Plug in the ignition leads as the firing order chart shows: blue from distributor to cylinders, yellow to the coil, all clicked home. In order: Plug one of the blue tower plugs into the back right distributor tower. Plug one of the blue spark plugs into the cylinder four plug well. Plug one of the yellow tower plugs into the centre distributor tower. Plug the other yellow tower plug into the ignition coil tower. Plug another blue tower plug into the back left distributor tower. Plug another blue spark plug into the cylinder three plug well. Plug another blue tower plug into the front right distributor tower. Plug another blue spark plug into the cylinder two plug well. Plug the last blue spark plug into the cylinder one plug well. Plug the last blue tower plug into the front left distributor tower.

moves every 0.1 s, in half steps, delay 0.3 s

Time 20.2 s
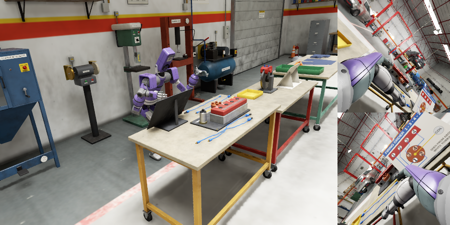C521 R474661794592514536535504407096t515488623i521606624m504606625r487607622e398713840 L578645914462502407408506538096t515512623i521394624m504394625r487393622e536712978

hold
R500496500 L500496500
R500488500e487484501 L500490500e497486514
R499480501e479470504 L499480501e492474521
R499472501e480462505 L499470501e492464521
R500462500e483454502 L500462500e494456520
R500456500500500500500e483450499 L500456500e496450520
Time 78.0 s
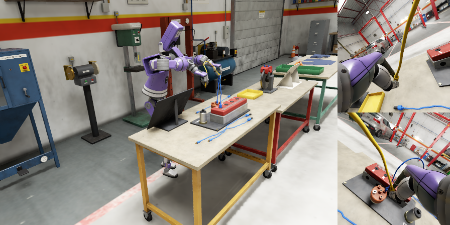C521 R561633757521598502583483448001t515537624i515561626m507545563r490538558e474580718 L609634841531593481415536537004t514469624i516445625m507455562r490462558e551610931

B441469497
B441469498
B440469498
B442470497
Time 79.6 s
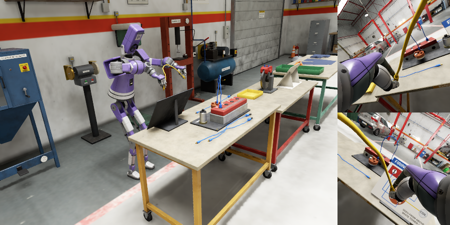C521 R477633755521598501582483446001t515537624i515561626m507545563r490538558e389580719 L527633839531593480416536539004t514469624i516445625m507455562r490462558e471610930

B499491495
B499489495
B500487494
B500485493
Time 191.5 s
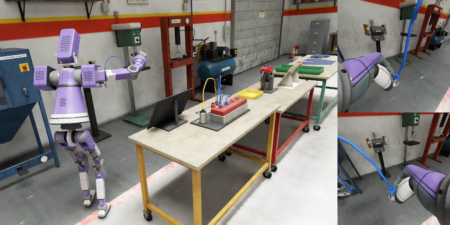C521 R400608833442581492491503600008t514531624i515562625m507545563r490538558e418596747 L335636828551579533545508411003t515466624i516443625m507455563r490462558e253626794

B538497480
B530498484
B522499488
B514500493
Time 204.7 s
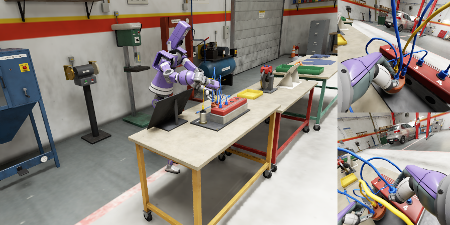C521 R581634715520570569596500473008t514531624i515562625m507545563r490538558e492607735 L582669751519572433404500473003t517466624i516443625m507455563r490462558e562630849

L497528499
L497528497
hold
L497526497t499483494
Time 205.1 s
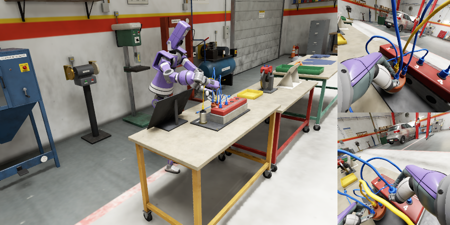C521 R581634715520570569596500473008t514531624i515562625m507545563r490538558e492607735 L581671751519572433404500473002t518466624i517443625m507455563r490462558e561631849

hold
L498518496
L499508498
L501500497i502516494
L501494497
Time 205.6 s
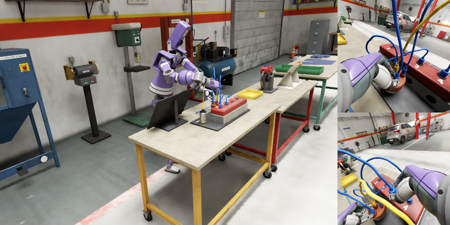C521 R581634715520570569596500473008t514531624i515562625m507545563r490538558e492607735 L581671751519572433404500473002t519465623i517442625m507455563r490462558e561631849

hold
hold
L500498500
hold
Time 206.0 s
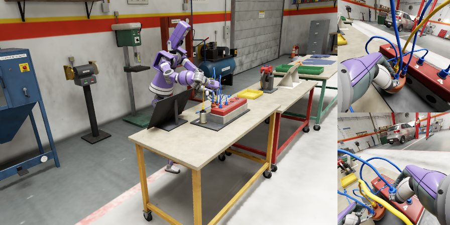C521 R581634715520570569596500473008t514531624i515562625m507545563r490538558e492607735 L581670751518573434404500473003t516466623i516442625m507455563r490462558e561631849

Lt501487496i502512496
Lt501495499i501504499
Lt500501500i500499500
Lt500501500i500499500
Lt500501500i499499500
Lt501502500i500498500
Lt500506500i499493500m500500502r500500501
Lt500506500m500499504r500499504
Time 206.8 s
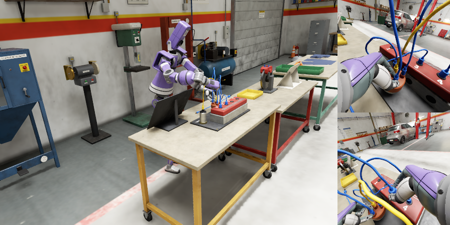C521 R581634715520570569596500473008t514531624i515562625m507545563r490538558e492607735 L582670751518573434404500473006t516468624i515440626m507455563r490462558e561630849

Lt499504500m500501505r500498506
Li500498500m500502507
Li500498500m500502505r500499503
Li500498500m499501505r500499502
L502500499m499500502
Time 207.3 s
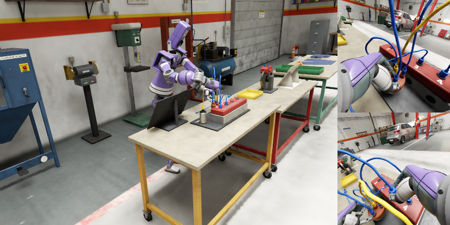C521 R581634715520570569596500473008t514531624i515562625m507545563r490538558e492607735 L581670751518573434404500473015t516474624i515434626m507455566r490461562e561630849

Li500497500m500500502
L501498502
L498492510
L495482519
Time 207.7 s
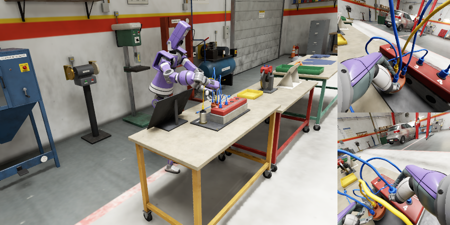C521 R581634715520570569596500473008t514531624i515562625m507545563r490538558e492607735 L581670751518573434404500473014t515474624i515433625m506457573r490460566e561630849

L491474530i499500500
R501500502 L490468537i500501500e530494528
R504500505500504500500 L493466544
R514502511500508500500 L496464550501502502500i500501500
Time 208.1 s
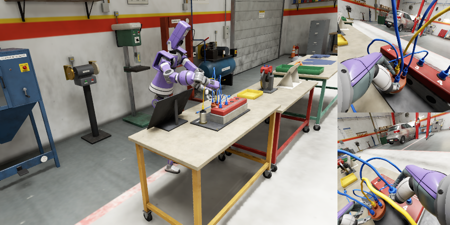C521 R581634715520570569596500473008t514531624i515562625m507545563r490538558e492607735 L581667754518573434404500473016t515474624i515431625m507457574r490460566e565631853

R531504526500518500500 L505470552501504502500
R548504540500530500500 L517476554500504500500e537496549
R558502549500536500500 L520482550e534494548
R561502550500536500500 L518486547500504500500e528496544
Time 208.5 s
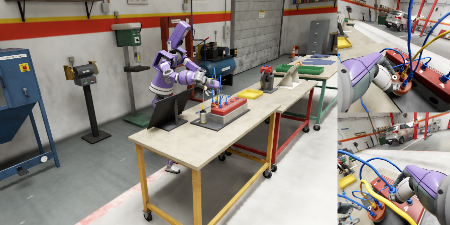C521 R583634717523570568595500468008t514531624i515562625m507545563r490538558e489608735 L579659764517573434403499474015t515474624i515432625m507457574r490460566e572630861

R558502549500536500500 L518486542e526496543
R559502551502536499500 L520484541500502500500e524494544
R561502554501536497500 L518484542500504500500e520494546
R563502555499538498500 L519486544500504500500e519494548
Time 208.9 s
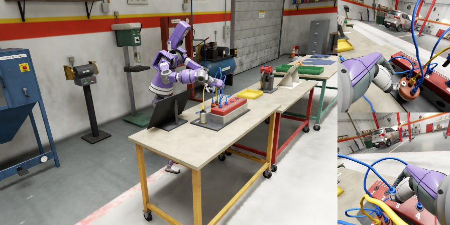C521 R597635727539570560583501445008t514531624i515562625m507545563r490538558e487607734 L583655775515573433403499477015t515474624i515432625m507457574r490460566e579629872

R563500553500536500500 L518488542e518494547
R561502550500536500500 L518486542500504500500e518492547
R563502549500538500500 L518486542e517490549
R564502551500538500500 L518486542498502501500
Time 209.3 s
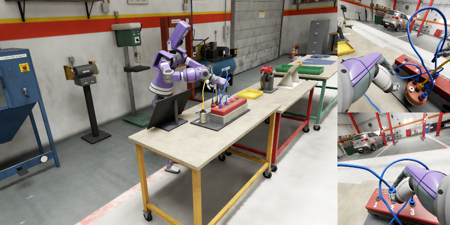C521 R609636737553570548568500426008t514531624i515562625m507545563r490538558e492607735 L587652783514572433402500479015t515474624i515432625m507457574r490460566e582628879

R562500552500538500500 L518484542498504501500
R564502553500538500500 L519486544500504500500
R567498554499538498500 L521486543
R572494560501538497500e602504573 L519486544500504500500e509482551
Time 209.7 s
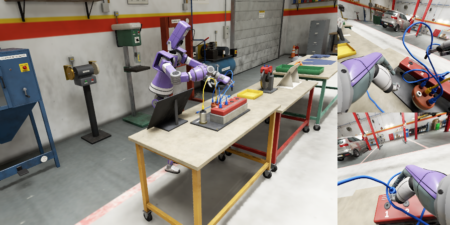C521 R623636747564570533546500411008t511531624i515562625m507545563r490538558e507613740 L591649793513572432402499481015t515474624i515432625m507457574r490460566e586626890

R579488570501534497500e605492585 L521486548e509478555
R586480580498532496500e607484599 L527486551498504501500
R583480584498532496500 L537488554498506501500
R501500506498494501500 L500506496500498500500 B500500500
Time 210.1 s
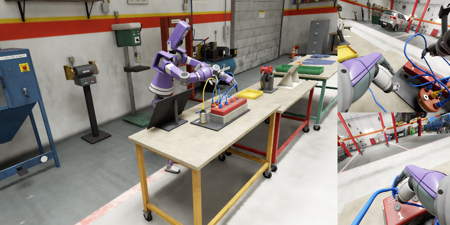C521 R634639754570571513517501401001t496538620i515563625m507545563r490538558e525618752 L594645801511572432401500484015t515474624i515432625m507457574r490460566e588624901

R488496497
L488510483
hold
hold
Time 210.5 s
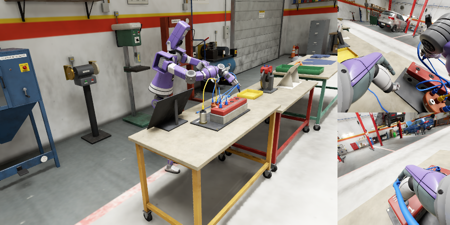C521 R638640755572569502501502400000t512542621i515565625m507545563r490538558e532619758 L596644805510572431401500486015t515474624i515432625m507457574r490460566e588623905

R507498510
R505498507
R505500507
R503500507499498503500
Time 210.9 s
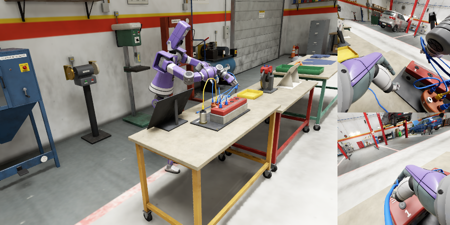C521 R638641756571570503502501400000t515540622i515562625m507545563r490538558e532619758 L596644805511572431401500485015t515474624i515432625m507457574r490460566e588623905

R502500505
R502500504
R500500504
R499502503
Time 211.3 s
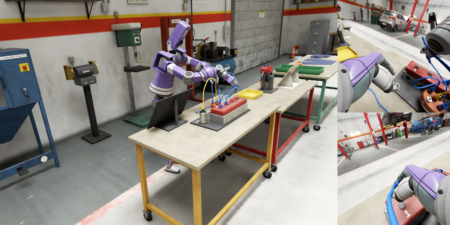C521 R638641755571570503502501400000t515540622i516561624m507545563r490538558e532619758 L596644805511572431401500485015t515474624i515432625m507457574r490460566e588623905

hold
R501502502
hold
hold
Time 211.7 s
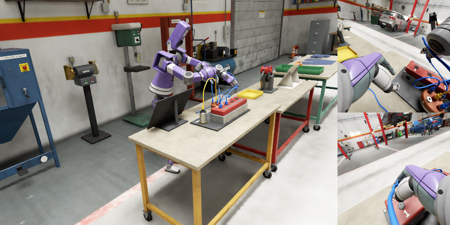C521 R637641755571570503503501400000t515540622i516559624m507545563r490538558e531619758 L596644805511572431401500485015t515474624i515432625m507457574r490460566e588623905

hold
hold
hold
hold
